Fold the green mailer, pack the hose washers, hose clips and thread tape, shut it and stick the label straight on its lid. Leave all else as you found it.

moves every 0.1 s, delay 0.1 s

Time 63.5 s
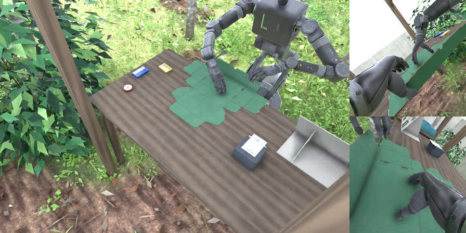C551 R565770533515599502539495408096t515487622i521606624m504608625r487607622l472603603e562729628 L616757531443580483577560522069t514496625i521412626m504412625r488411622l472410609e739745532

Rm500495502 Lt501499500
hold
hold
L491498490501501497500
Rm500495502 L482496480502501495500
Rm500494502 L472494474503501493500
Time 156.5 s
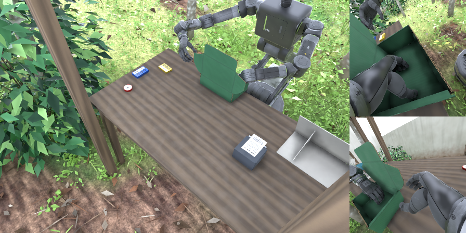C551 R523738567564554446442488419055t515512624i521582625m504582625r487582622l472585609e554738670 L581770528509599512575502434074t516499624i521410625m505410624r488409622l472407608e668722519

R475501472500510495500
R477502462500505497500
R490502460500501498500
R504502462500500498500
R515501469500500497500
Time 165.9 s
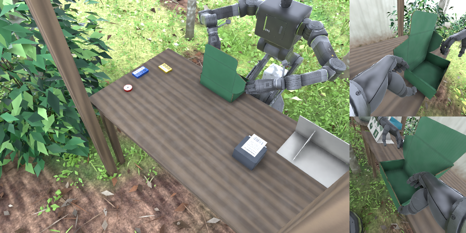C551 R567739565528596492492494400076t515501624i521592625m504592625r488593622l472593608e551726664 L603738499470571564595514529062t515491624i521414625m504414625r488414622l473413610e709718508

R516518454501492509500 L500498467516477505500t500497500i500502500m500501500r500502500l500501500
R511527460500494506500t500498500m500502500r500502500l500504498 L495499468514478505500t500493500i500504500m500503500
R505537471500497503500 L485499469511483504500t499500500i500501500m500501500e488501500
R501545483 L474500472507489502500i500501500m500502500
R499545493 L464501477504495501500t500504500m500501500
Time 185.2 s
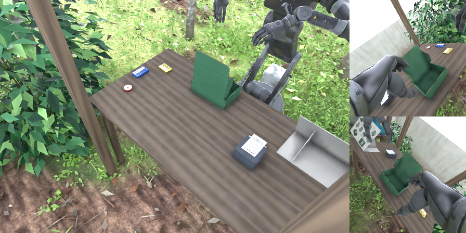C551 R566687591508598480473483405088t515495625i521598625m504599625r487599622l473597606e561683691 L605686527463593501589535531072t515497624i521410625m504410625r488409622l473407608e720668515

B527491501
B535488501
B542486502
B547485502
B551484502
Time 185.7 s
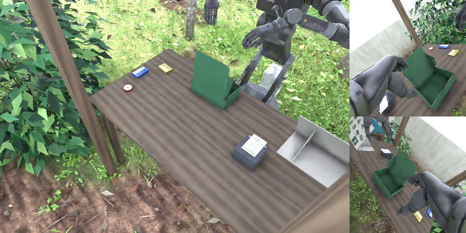C551 R550687582508598480474483405088t515495625i521598625m504599625r487599622l473597606e546683684 L590686518463593501589535531072t515497624i521410625m504410625r488409622l473407608e706668508

B555482502
B559481502
B561480502
B564480502
B565479502
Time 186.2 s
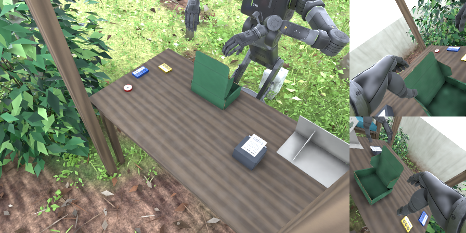C551 R522687567508598480474483405088t515495625i521598625m504599625r487599622l473597606e518683669 L562686504463593501588534532072t515497624i521410625m504410625r488409622l473407608e679668495

B564480502
B561480503
B559481503
B556482502
B552483501
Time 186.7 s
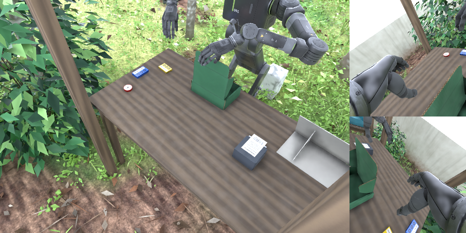C551 R492687551509598480475483405088t515495625i521598625m504599625r487599622l473597606e487683653 L532687488464593501588534533072t515497624i521410625m504410625r488409622l473407608e650667480

B546485501
B540487502
L503498502 B534489502
B527491501
B519494500
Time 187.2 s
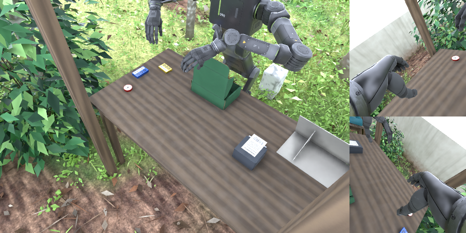C551 R471687540509598480476483404088t515495625i521598625m504599625r487599622l473597606e465683641 L512687477464593501588534533072t515497624i521410625m504410625r488409622l473407608e629667469

B511497500
hold
hold
hold
hold
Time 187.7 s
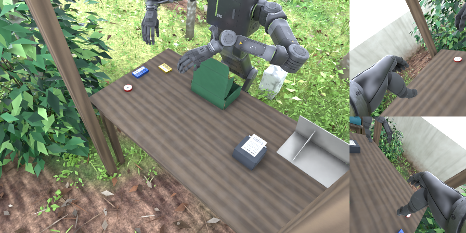C551 R469687538509598480476483404088t515495625i521598625m504599625r487599622l473597606e460683639 L509686475463593500588534533072t515497624i521410625m504410625r488409622l473407608e624667466

hold
hold
hold
hold
hold
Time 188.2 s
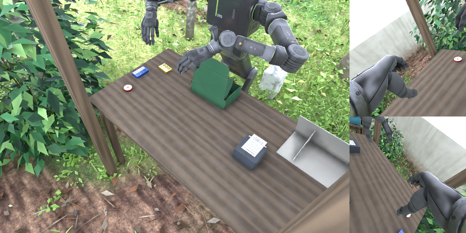C551 R468687538509598480476483404088t515495625i521598625m504599625r487599622l473597606e460683638 L509687475464593501588534533072t515497624i521410625m504410625r488409622l473407608e624667467

hold
R503512508501503500500m500499500
R505526517503507500500i500499500m500499500r500499500
R508539526504510501500t500505501i500497501
R509545530504512501500t500502500i500499500m500499500l500501500
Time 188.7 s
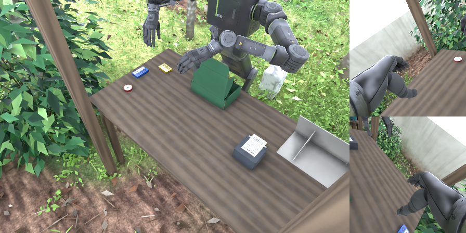C551 R469694542508598482470485406088t515495625i521598625m504598625r487598622l473597606e461684642 L509687475464593501588534533072t515497624i521410625m504410625r488409622l473407608e624667466

R510549532505513501500t500503500i500498500r500499500
R510549531505513501500t500499499i500500499m500498500r500499500l500499500
R510549531505513501500t500501500i500499500r500499500l500499500
R510550531505513500500t500505501i500497501m500497500r500499500
R509549531505512500500t499500500i500500501m500499500r500499500l500498501
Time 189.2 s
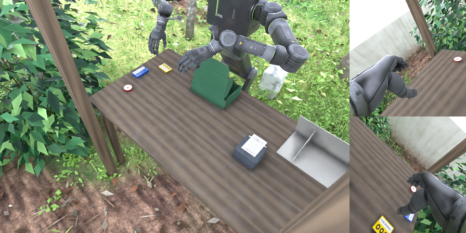C551 R474720558503599489449492414082t515498625i521595625m504596625r488597622l473597606e468686660 L509686475463593501588534533072t515497624i521410625m504410625r488409622l473407608e624667467

R509550531505513501500t500498500i500501500r500498500l500500501
R509549531505513501500t500501500i500499500m500499500
R509548530505512501500t500500499i500501499
R508542526505511501500t500501500i500501500
R507534521504509501500t500505500i500498500m500498500
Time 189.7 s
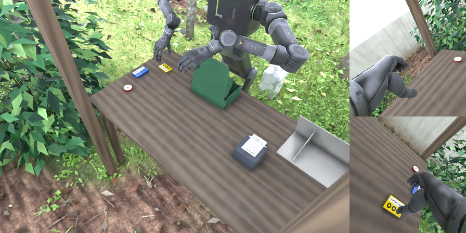C551 R478746574501600497431498427079t515500625i521595626m504594625r488595622l473595607e475689670 L509686475463593501588534533072t515497624i521410625m504410625r488409622l473407608e624667467

R504519512t500499500i500499500m500501500
Rm500501500
hold
hold
hold
hold
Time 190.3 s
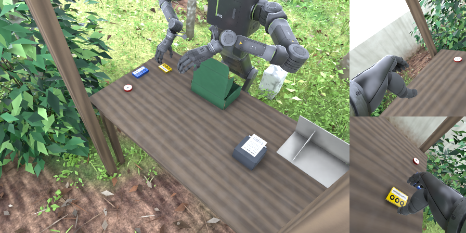C551 R480753579500600500427500432080t515499625i521594626m504595625r488595622l473595607e477692672 L509686475463593500588534533072t515497624i521410625m504410625r488409622l473407608e624667467

R500513500500502500500l500501500
R499527500501503500500e504514496
R499534500e505516495
R498532500500502500500
R500527500
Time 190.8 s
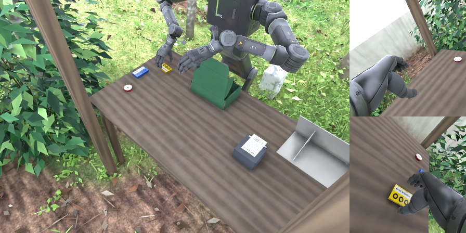C551 R479763579500600501425500434080t515499625i521594626m504595625r488595622l473595607e479696670 L509686475463593500588534533072t515497624i521410625m504410625r488409622l473407608e624668467

R501518501
R501509500
hold
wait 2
Rt500504500i500496500m500495500r500495500l500498501
hold
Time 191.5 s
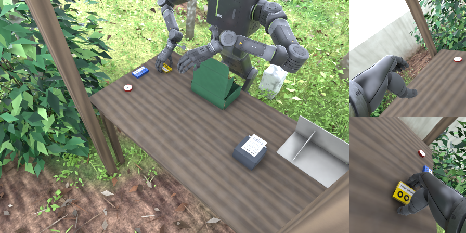C551 R479770579500600500424500435080t515499625i521594626m504595625r488595622l473596607e481701670 L509686475463593500588534533072t515497624i521410625m504410625r488409622l473407608e624668466

Rt500504500i500496500m500495500r500495500l500497501
Rt500504500i500496500m500495500r500495500l500496502
Rt500504500i500496500m500495500r500495500
Rt500504500i500496500m500495500r500495500l500493501
Rt500504500i500496500m500495500r500495500l500496500
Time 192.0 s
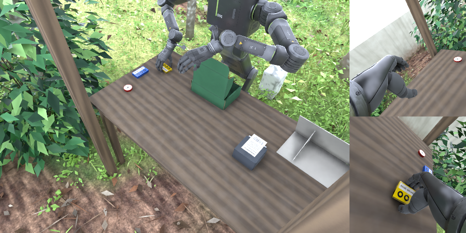C551 R479770579500600500424500435066t515506625i521588625m504586625r488587622l473590609e481701670 L509686475463593500588534533072t515497624i521410625m504410625r488409622l473407608e624668466

Rt500504500i500496500m500495500r500495500l500499499
Rt500504500i500495500m500495500r500495500l499502499
Rt500504500i500495500m500495500r500495500l499503498
Rt500504500i500495500m500495500r500495500l499503498
Rt500499500i500495500m500499500r500495500l499503498
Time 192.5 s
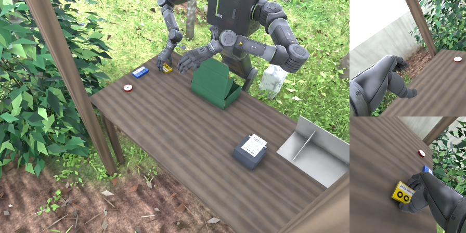C551 R479770579500600500424500435054t515511625i521581626m504579625r488579622l473582611e481701670 L509686475463593500588534533072t515497624i521410625m504410625r488409622l473407608e624668466

Ri500495500m500501500r500495500l499508498
Ri500495500r500501500
Rt500506500i500499500m500498500r500499500
Rt500513499i500498499m500496499r500498500
Rt501518498i500495499m500495499
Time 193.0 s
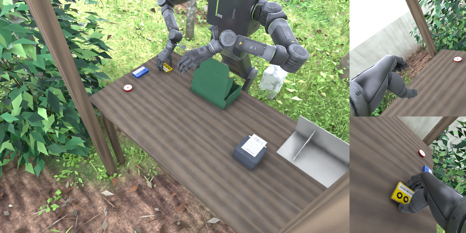C551 R479770579500600500424500435053t515509625i521576626m504578625r488576622l472590609e481701670 L509686475463593500588534533072t515497624i521410625m504410625r488409622l473407608e624668466

Rt501515498i500493499
Rt500515498i500491499m500495499r500497499
hold
hold
R500485500
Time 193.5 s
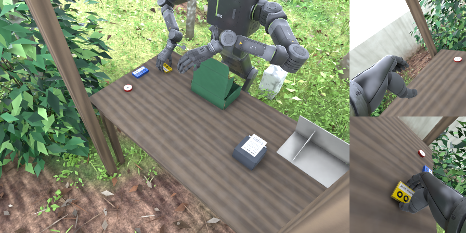C551 R479770579500600500424500435049t516512624i521576625m504576625r487576622l472590609e481701670 L509686475463593500588534533072t515497624i521410625m504410625r488409622l473407608e624668466

R500471500
R498458498
R495455496
R485459491
R477467485
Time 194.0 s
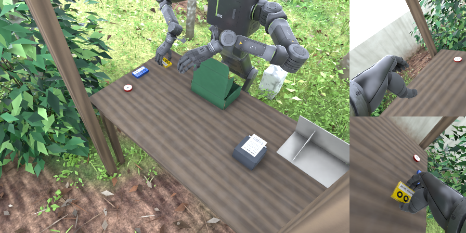C551 R478756578500600500424500435049t516512624i521576625m504576625r487575622l472590609e478694670 L509686475463593500588534533072t515497624i521410625m504410625r488409622l473407608e624668466

R473477481
R475484482
R484491489
Rt498515498
hold
